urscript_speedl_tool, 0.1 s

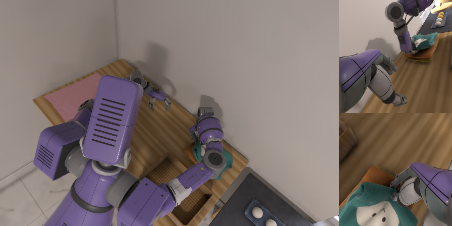R 308 1034 641, 44 79 -43, -56 62 56, 0, tips 15 44 122, 27 56 125, 5 56 125, -13 50 121. L 67 925 770, 15 98 -14, -99 15 -2, 64, tips 15 -7 124, 21 -86 125, 4 -87 125, -13 -87 121. Base. Camera 1888, 10 77 63, 99 -13 0

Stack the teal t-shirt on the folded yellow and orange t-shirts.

speedl(in_tool([0.000, 0.000, 0.000, 0.00, 0.00, 0.00]), a=5) # right
rq_move(255) # right
set_thumb([0.000, 0.000, 0.000]) # right
set_index([0.000, 0.000, 0.000]) # right
set_middle([0.000, 0.000, 0.000]) # right
set_ring([0.000, 0.000, 0.000]) # right
speedl(in_tool([0.000, 0.000, 0.000, 0.00, 0.00, 0.00]), a=5) # left
rq_move(84) # left
set_thumb([0.000, 0.000, 0.000]) # left
set_index([0.000, 0.000, 0.000]) # left
set_middle([0.000, 0.000, 0.000]) # left
set_ring([0.000, 0.000, 0.000]) # left
set_base([0.000, 0.000, 0.00])
